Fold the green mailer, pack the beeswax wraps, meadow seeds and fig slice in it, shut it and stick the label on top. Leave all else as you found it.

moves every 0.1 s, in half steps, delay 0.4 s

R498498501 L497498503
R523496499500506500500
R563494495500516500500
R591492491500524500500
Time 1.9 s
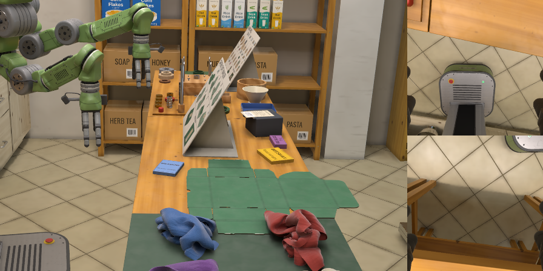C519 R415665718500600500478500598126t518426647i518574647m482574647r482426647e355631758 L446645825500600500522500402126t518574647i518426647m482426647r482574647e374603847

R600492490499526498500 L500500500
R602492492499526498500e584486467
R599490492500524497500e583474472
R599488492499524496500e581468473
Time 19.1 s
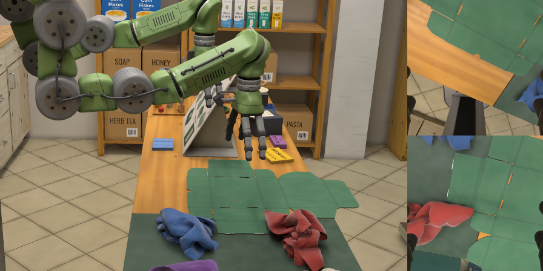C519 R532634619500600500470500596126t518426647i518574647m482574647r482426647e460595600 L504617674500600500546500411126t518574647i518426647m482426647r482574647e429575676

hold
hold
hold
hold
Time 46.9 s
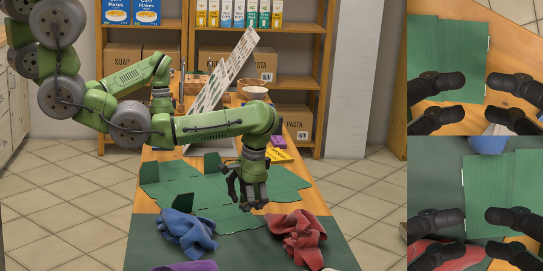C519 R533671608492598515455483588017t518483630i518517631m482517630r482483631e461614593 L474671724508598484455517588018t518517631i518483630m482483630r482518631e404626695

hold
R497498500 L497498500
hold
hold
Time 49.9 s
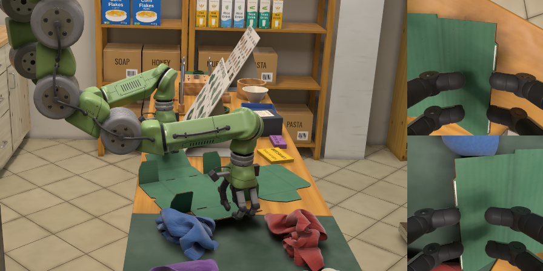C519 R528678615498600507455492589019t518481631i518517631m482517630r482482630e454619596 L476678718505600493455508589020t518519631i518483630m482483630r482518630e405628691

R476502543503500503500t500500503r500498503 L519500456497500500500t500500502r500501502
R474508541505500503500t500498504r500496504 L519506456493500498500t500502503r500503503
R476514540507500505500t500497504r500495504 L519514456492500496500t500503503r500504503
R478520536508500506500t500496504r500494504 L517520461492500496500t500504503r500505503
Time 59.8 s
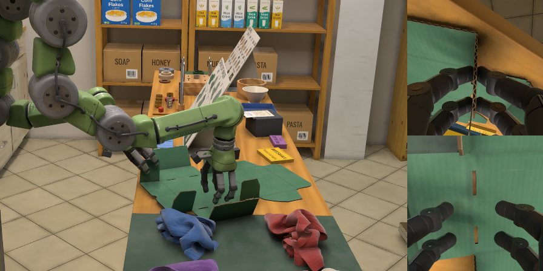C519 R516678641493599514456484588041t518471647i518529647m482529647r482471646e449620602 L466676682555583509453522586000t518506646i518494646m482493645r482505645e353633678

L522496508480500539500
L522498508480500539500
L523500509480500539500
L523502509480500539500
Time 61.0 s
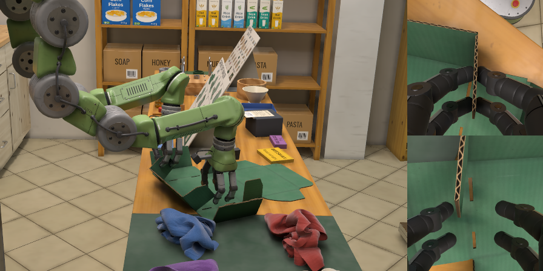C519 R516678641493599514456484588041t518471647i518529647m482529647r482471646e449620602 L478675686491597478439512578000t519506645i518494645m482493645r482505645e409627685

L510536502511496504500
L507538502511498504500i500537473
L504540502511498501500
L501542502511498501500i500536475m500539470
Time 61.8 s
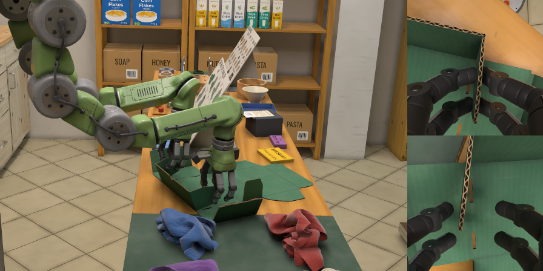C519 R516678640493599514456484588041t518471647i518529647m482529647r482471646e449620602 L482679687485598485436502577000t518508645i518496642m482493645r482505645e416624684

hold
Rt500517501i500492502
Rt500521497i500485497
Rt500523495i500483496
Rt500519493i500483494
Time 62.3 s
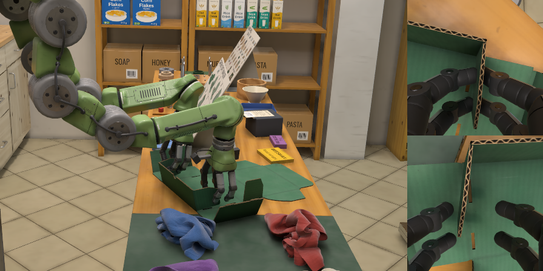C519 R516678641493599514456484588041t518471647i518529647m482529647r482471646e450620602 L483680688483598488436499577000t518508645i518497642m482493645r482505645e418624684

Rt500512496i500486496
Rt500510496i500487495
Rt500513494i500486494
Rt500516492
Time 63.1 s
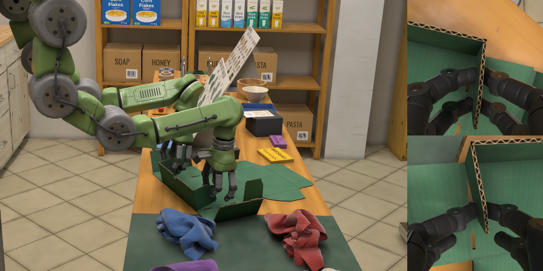C519 R516678640493599514456484588000t518499643i518513644m482529647r482471646e450620602 L483680688483598488436499577000t518508645i518497642m482493645r482505645e418624684

hold
hold
Rt500500499i500491497
Rt500499500i500499500
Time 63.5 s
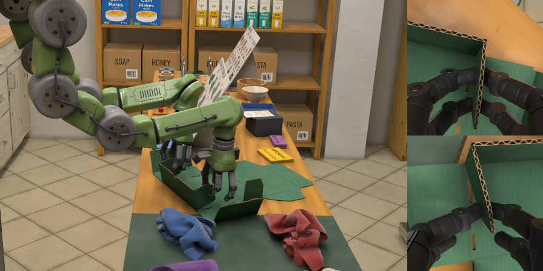C519 R516678640493599514455484588000t518502643i518516645m482529647r482471646e449620602 L483680688483598488436499577000t518508645i518497642m482493645r482505645e418624684

Ri500501500m500501500r500499500
Rt500501499i500502500m500502500r500498500
R508500501500498500500t500500499i500502500m500503500r500497500
R514500501500496500500t500498500i500503500m500504500r500496500
R518500503500496500500t500484502i500510501m500508500r500491500
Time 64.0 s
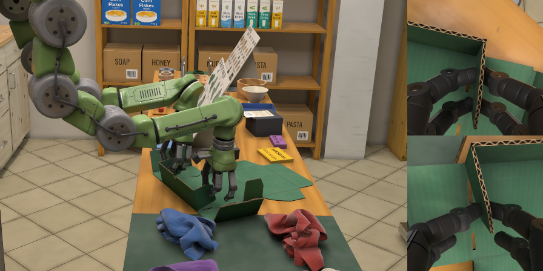C519 R516678641493599514456484588000t518500644i518516645m482529647r482471646e450620602 L483680688483598488436499577000t518508645i518497642m482493645r482505645e418624684

R518500503500496500500t500474503i500513501m500510500r500489500
R511500501t500477502i500509501m500507500r500492500
Ri500503500m500502500r500498500
Rt500495500m500498500r500502500
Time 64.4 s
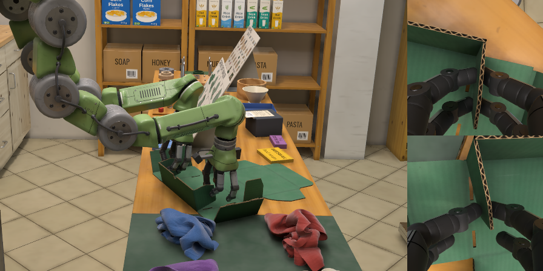C519 R517678641493599514454484588003t518499643i518519645m482531647r482468646e451619602 L483680688484598488436499577000t518508645i518497642m482493645r482505645e418624684

Rm500497500r500504500
Rm500496500r500504500
Rt500499500m500495500r500504500
R503502500m500495500r500505500
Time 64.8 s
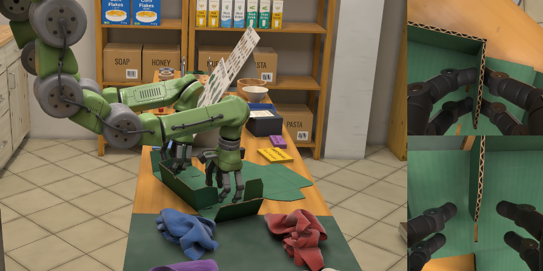C519 R519678641493599514453484587040t518473646i518529646m482539647r482459646e453619603 L483680688483598488436499577000t518508645i518497642m482493645r482505645e418624684

R504504502m500495499r500505500
Rm500495499r500505500
Rm500497500r500505500
hold
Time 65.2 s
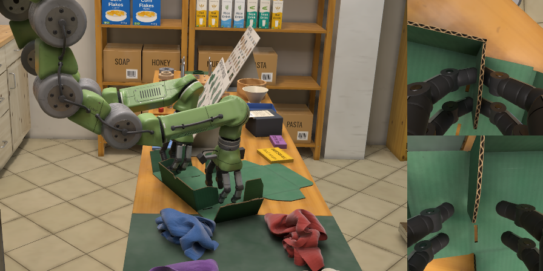C519 R519678641493599514453484587041t518471646i518529646m482535647r482463646e453619603 L483680688483598488436499577000t518508645i518497642m482493645r482505645e418624684

hold
Rt500516500i500492502
Rt500520498i500485497
Rt500521496i500484496
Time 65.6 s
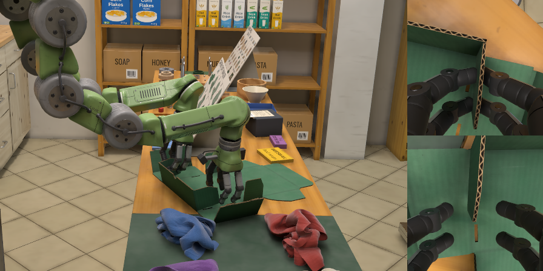C519 R520678641493599514453484587042t518471646i518529646m482530646r482469646e454619603 L483680688483598488436499577000t518508645i518497642m482493645r482505645e418624684

Rt500519495i500484495
Ri500487496
Rt500509497i500488497
Rt501511494i500487495
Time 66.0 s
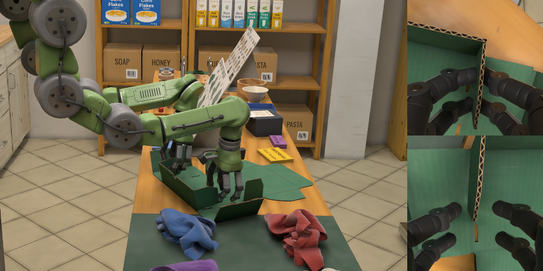C519 R520678641493599514453484587022t518484646i518523647m482530647r482471646e453619603 L483680688483598488436499577000t518508645i518497642m482493645r482505645e418624684

Rt501514493i500487495
Rt501516491
Rt501518491
Rt500518490
Rt500518489
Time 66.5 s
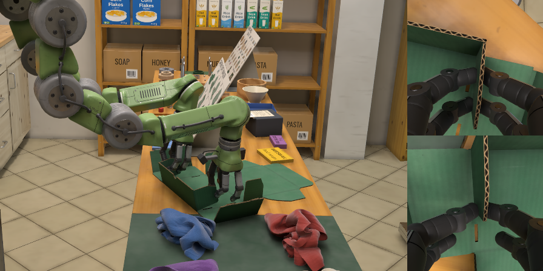C519 R520678641493599514453484587000t518498643i518512644m482530647r482471646e454619603 L483680688483598488436499577000t518508645i518497642m482493645r482505645e418624684

hold
hold
Lt500470482i500534478m500538472r500462472
Lt500485493i500518491m500520489r500480489
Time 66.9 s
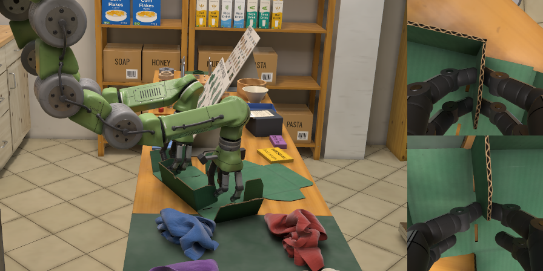C519 R520678641493599514453484587000t519502643i518515645m482530647r482471646e454619603 L483680688483598488436499577000t518508645i518497642m482493645r482505645e418624684

R500502500 Lt500501500i500501500m500501500r500499500
Li500500501m500499500r500501500
R500502500 Lt500501500i500499500m500498500r500501500
R497500500 L493508498t500501500m500498500r500501500
L494494499t500503500i500499499m500497500r500502499
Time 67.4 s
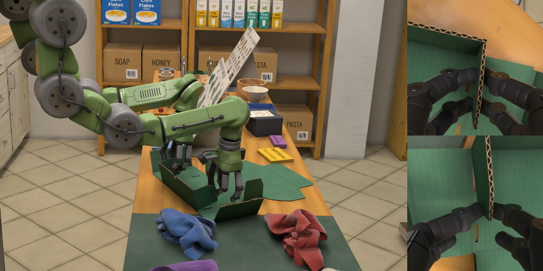C519 R520678641493599514453484587000t519503643i518516645m482530647r482471646e453619603 L483680688484598488436499577000t518509645i518496642m482493646r482506646e418624684

L500456503t500511500i500488502m500489500r500512499
R497502500 L509416508500502497500t500516501i500478503m500484501r500519500
L525400518499504496500i500480503m500485501
L540412530495506494500i500489502
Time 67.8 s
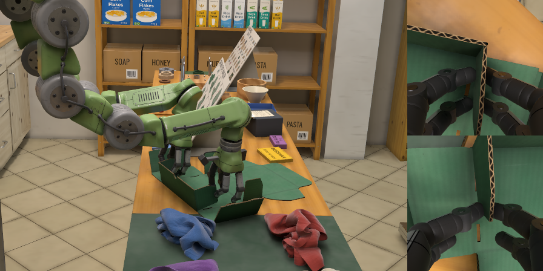C519 R520679641492599514453484587000t519503643i518516645m482530647r482471646e453619603 L482684687484598489436498577002t518511646i518494643m482491646r482509646e416625683

L563440546491510489500
L579470559490512485500m500498500
L587486566488514482500
L586492564489514480500
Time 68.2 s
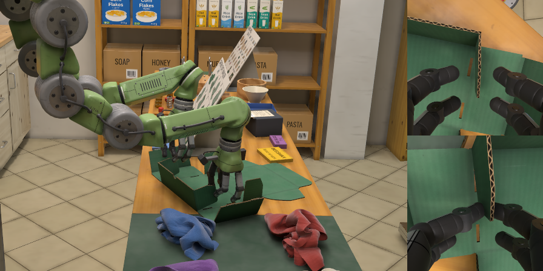C519 R520679641492599514453484587000t519503642i518516645m482530647r482471646e453619603 L485667690486598489437500578037t518526647i518474646m482475647r482526646e418621684

L580502556489512480500
L567516544492510481500
L542532523494506487500
L520546502
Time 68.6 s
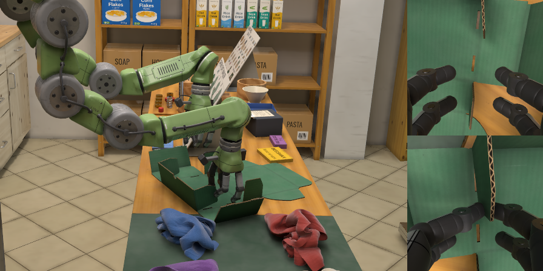C519 R520679641492599514453484587000t519503642i518516645m482530647r482471646e453619603 L503661701495598481445513583039t518527647i518472646m482473647r482528646e430613692

L507554489501500494500
L501552486
L498534491
L497512497
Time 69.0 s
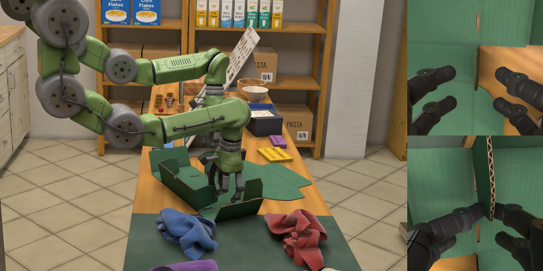C519 R520679641492599514453484587000t519503642i518516645m482530647r482471646e453619603 L515667709502597476452522585039t518527647i518472646m482472647r482528646e441602699

hold
L497500500500500500500
hold
L497498500
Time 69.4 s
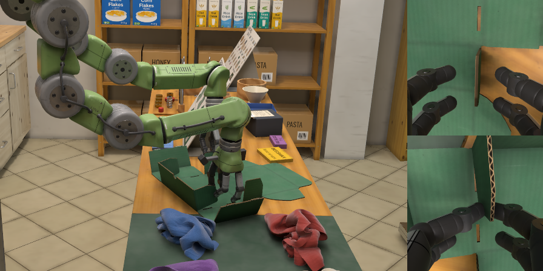C519 R520679641492599514453484587000t519504642i518517645m482530647r482471646e453619603 L516675707503597476453523585039t518527647i518472646m482472647r482528646e441603698

Lt500497500i500502500m500503500r500498500
L493498501t500495500i500505500m500505500r500496500
L491498502500498500500t500495500m500505500r500496500
Lt500495500i500505500m500505500r500496500
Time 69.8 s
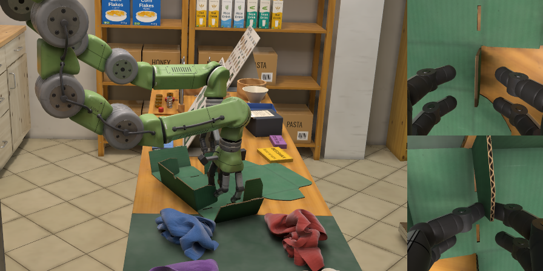C519 R520679641492599514453484587000t519504642i518517645m482530647r482471646e453619603 L516675707503597476453523585039t518527647i518472646m482472647r482528646e441603698

L496498501t500495500i500505500m500505500r500496500
Lt500495500i500504500m500505500r500496500
Lt500495500i500504500m500505500r500496500
Lt500495500i500504500m500505500r500496500
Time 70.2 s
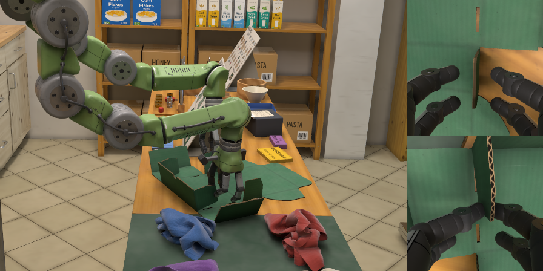C519 R520679641492599514453484587000t519504642i518517645m482530647r482471646e453619603 L515675707503597476452523585029t518522647i518477646m482478647r482524646e440604698

Lt500495500i500504500m500505500r500496500
Lt500495500i500505500m500506500r500496500
L496498498503500495500t500495500i500505500m500506500r500496500
L488494492510500481500t500495500i500505500m500506500r500496500
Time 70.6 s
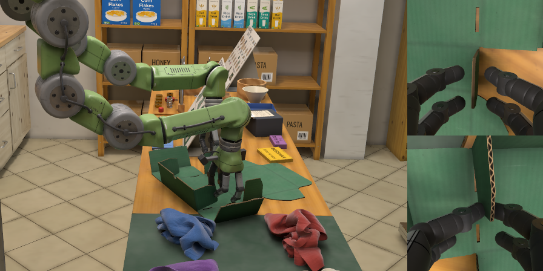C519 R520679641492599514453484587000t519504642i518517645m482530647r482471646e453619603 L515675707503597476452523585019t518516647i518482646m482483647r482520646e440604698

L477492485517500470500t500495500i500505500m500506500r500496500
L470490483519500466500t500495500i500505500m500506500r500496500
L473490483521500465500t500500499i500505500m500501499r500496500
L473494483519500464500i500501500r500496500
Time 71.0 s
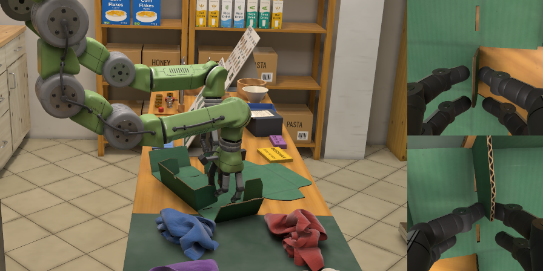C519 R520679641492599514453484587000t519504642i518517645m482530647r482471646e453619603 L515675707506597478453522585007t518510647i518487646m482489647r482515646e439605698

L473496483519500464500i500500499r500496500
L473500483521500465500t500496499i500505498m500504499r500497499
L475502485521500465500t500485493i500523489m500522489r500480490
L476504483519500464500t500475485i500537476m500535476r500466477
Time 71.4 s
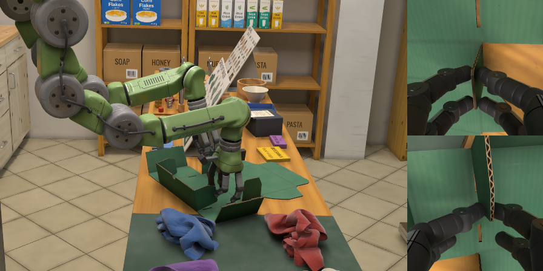C519 R520679641492599514453484587000t519504642i518517645m482530647r482471646e453619603 L511673704530595492458521588002t518508647i518491647m482493647r482511646e421623690

L473508483519500464500t500471480i500543467m500536472r500462471
L473512483519500464500m500535471
L475514485518502468500t501473482
R498500501500500500500 L483514488510502481500
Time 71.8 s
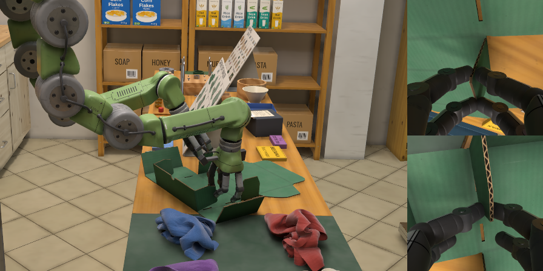C519 R520679641492599514453484587000t519504642i518517645m482530647r482471646e453619603 L507672702553585505463518591000t518506646i518492647m482499644r482507645e402632683

hold
R500502500
hold
hold
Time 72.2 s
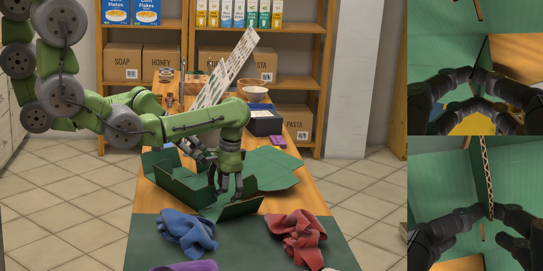C519 R520679641492599514453484587000t519504642i518517645m482530647r482471646e454619603 L503671699573567515468514594000t518504645i518492646m482498644r482507645e382637678

Lt500474483m500523486r500477487
Lm500491500r500510501
Lr500510501
Lm500490501r500511501
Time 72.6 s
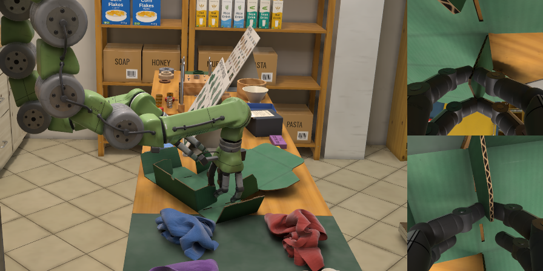C519 R520679641492599514453484587000t519504642i518517645m482530647r482471646e454619603 L503671699573567515468514594000t518504645i518492646m482498644r482507645e381637678

Lm500487503r500512502
Lm500487502
Lm500488501
hold
hold
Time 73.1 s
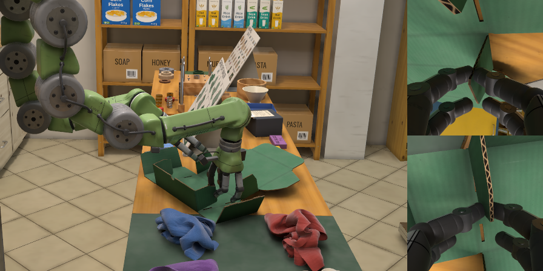C519 R520679641492599514453484587000t519504642i518517645m482530647r482471646e454619603 L503672699573567515468514594000t518504645i518492646m482489645r482517646e381637678

hold
L491518495503502503500
L487522490504504505500
L483528488505504506500
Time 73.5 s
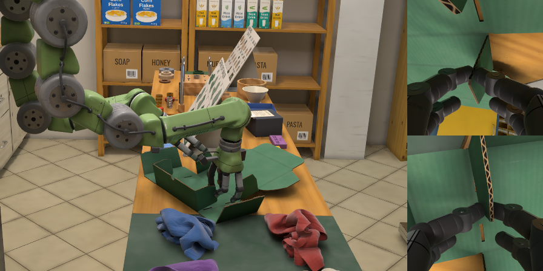C519 R520679641492599514453484587000t519504642i518517645m482530647r482471646e454619603 L503672699573567515468514594000t518504645i518492646m482476646r482524647e381637678

L481532487507504505500
L483536488508504506500
L482540491506504508500
L484544493506504508500
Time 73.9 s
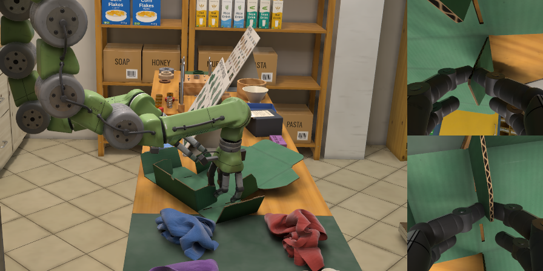C519 R520679641492599514453484587000t519504642i518517645m482530647r482471646e454619603 L502672698572567516469511594000t518504644i518492646m482475646r482524647e381637678

L485546494506502508500
L489546496508502509500
L490548498508502509500
L492550499508500509500
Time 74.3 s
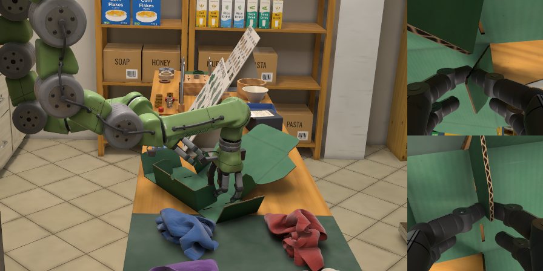C519 R520679641492599514453484587000t518504642i518517645m482530647r482471646e454619603 L500674696572567517471506595000t517502643i518490647m482475646r482524647e379637678

L494548502508500506500
L498538504507502505500
hold
hold
